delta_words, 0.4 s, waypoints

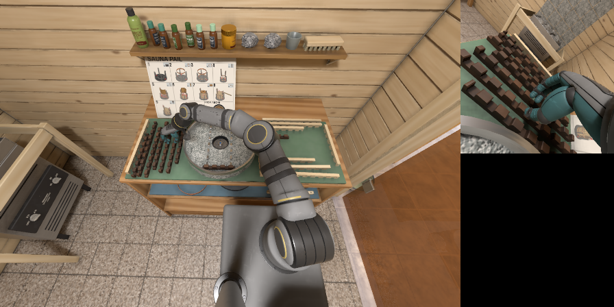R -269 659 473, -7 100 0, -100 -7 3, 19, tips 13 24 104, 20 56 106, 6 55 105. Base. Head 2 58. Camera 719, 0 85 52, 100 0 0

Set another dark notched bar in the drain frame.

R left 1 down 24 near 1 tipaway 0 open 1t500500500i500500500m500499500 B500500500
